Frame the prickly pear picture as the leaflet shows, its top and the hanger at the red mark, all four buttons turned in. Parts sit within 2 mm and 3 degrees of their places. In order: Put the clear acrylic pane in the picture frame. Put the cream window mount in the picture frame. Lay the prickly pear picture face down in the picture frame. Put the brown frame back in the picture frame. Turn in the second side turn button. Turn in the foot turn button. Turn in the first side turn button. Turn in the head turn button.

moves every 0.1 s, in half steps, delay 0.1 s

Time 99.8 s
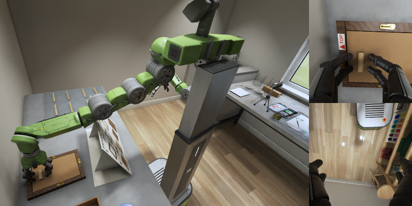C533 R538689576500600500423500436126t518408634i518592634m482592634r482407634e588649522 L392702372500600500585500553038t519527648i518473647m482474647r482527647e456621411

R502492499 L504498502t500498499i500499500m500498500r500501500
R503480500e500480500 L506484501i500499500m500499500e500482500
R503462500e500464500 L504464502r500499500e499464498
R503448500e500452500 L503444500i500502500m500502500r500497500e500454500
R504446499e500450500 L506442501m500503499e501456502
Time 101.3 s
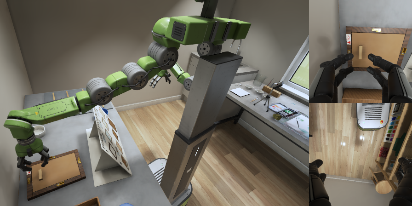C533 R538668575500600500423500436126t518408634i518592634m482592634r482407634e588629522 L392682372500600500585500553034t519525646i518475647m482475646r482525647e456600411

L506496501t500498501i500501500m500501501
Lt500484501i500505502m500502504r500497503
Lt500464499i500508506m500508507r500491507
Lt500448490i500512507m500513507r500488507
Lt500452483i500512505m500512505r500486505
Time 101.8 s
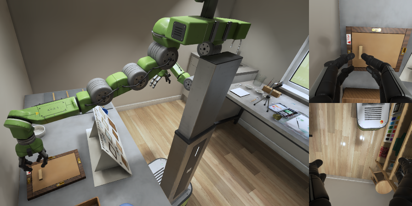C533 R538668575500600500423500436126t518408634i518592634m482592634r482407634e588628522 L392682372500600500585500553005t519500648i518479651m482478652r482522653e456600411

Lt500470485i500511502m500509502
Lt500478486i500516500r500493500
Lt499489492m500504499
Lt496493494i500523493m500506494r500493494
Lt489506499i500525479m500507480r500495481
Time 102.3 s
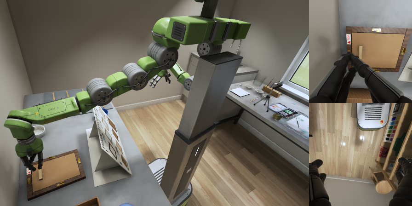C533 R538668575500600500423500436126t518408634i518592634m482592634r482407634e588628522 L392682372500600500585500553000t518480645i518470658m482490655r482509655e456600411

Lt486515500i500521460m500500462r500501462
Lt486519500i500512458m500499461r500505460
Li500505469m500499472r500504473
Lt496508500m500497487r500504490
Lt498502500i500497497m500496495r500503497
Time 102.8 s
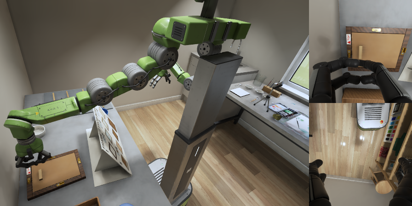C533 R538668575500600500423500436126t518408634i518592634m482592634r482407634e588628522 L392682372500600500585500553000t501500646i518489614m482493611r482509612e456600411

Li500499496r500502496
L502498503500506500500t500500501i500500496
L501502512500518500500t500499501i500501497m500499500
L500506520500534500500t500502501
L499510528503548500500t500499500
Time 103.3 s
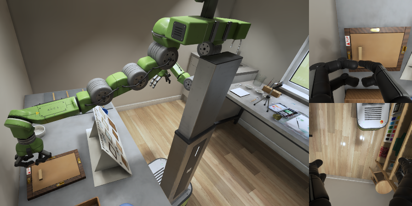C533 R538668575500600500423500436126t518408634i518592634m482592634r482407634e588628522 L392683374500600500589500546000t500501647i518488609m482489608r482511608e456601411

L497512535503558500500i500501499
L497516540502566499500
L497518540502570499500
L496516541503572500500
L496516541503572500500
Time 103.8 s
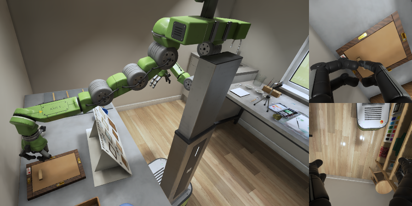C533 R538668576500600500423500436126t518408634i518592634m482592634r482407634e588628522 L390687383502600501600498491000t500501647i518489608m482489608r482511608e456604416

L497516540503572500500
L496516541503570500500
L499516541503570500500
L497516540500568500500
L498514534500562500500
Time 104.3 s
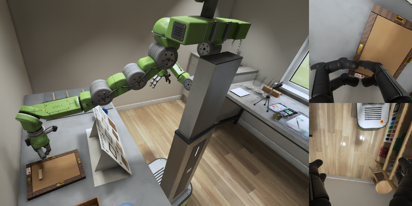C533 R538668575500600500423500436126t518408634i518592634m482592634r482407634e588628522 L388692394503600502574499433000t500500647i518489608m482489608r482511608e455607421

L497510530503552500500
L500508523503540500500
L502506519500532500500
L501504514500524500500
L502500509500516500500
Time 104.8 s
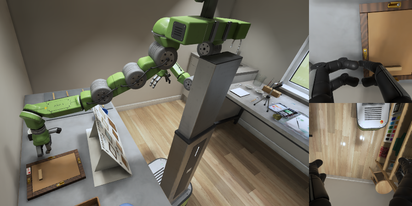C533 R538668575500600500423500436126t518408634i518592634m482592634r482407634e588628522 L387695400504600501542499409000t500500647i518489608m482489608r482511608e454609425

L504498505
L504498502501502502500
L503498500
L504498499500500500500
hold
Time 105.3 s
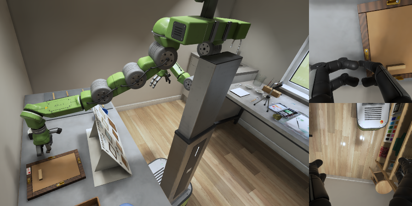C533 R538668575500600500423500436126t518408634i518592634m482592634r482407634e588628522 L387696401504600502537500407000t500500647i518489608m482489608r482511608e454609425

hold
L504510499500500503500
L504522499498500504500
L507526500498500507500
L505520496
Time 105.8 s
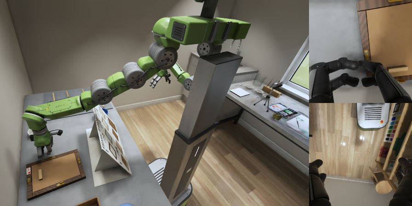C533 R538668575500600500423500436126t518408634i518592634m482592634r482407634e588628522 L387699401502600501537500407000t500500647i518489608m482489608r482511608e454609425

L510512487498500504500
L510500477
L519500475500500500500
L522498473502500496500
L528498481502500493500
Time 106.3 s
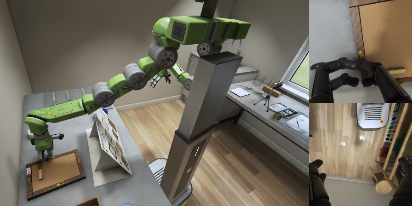C533 R538668576500600500423500436126t518408634i518592634m482592634r482407634e588628522 L390701397500600500537500407000t500499646i518489608m482489608r482511608e457612424

L529498488504500492500
L526500495504500492500
L519494498504500495500t501501501
L507480500502500496500t501501501
L502466499502500493500
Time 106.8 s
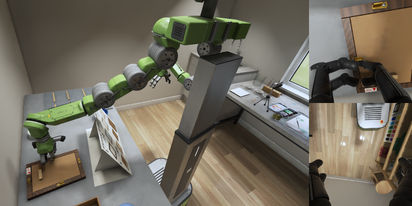C533 R538668575500600500423500436126t518408634i518592634m482592634r482407634e588628522 L395701394506600503537501407000t500500647i518489608m482489608r482511608e457611422

L517464502506500488500
L542472508510500480500
L568488514514500472500t499500500
L583494517516500468500e504498492
L591500521517500467500e510508493
